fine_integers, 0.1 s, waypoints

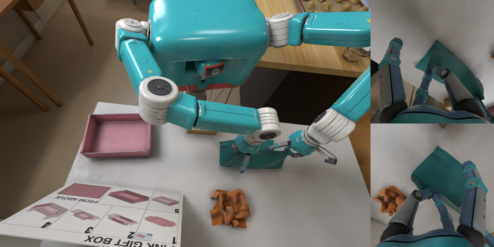R 431 83 864, 0 0 -100, 17 99 0, 0, tips 0 -5 124, 75 0 121, 0 7 124, -75 0 122. L 456 261 872, 0 1 -100, 98 -21 -1, 0, tips 0 4 125, 75 0 122, 0 -7 128, -76 0 122. Base. Camera 619 -178 1488, -46 10 -88, 13 99 5
43115,8315,86410,2690,31293,38,0,0,-502,12412,7550,0,12139,0,702,12366,-7548,0,12199,45569,26129,87169,-24358,-19708,-11,0,0,361,12510,7480,0,12199,0,-686,12803,-7567,0,12213,0,0,0

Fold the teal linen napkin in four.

42079,8406,85989,3074,31251,-1,62,0,1201,11337,7519,0,12152,0,-1448,10917,-7516,0,12214,44526,26180,86800,-24624,-19375,28,0,0,-1470,11347,7540,0,12237,0,2299,11008,-7644,0,12164,56,2,-5
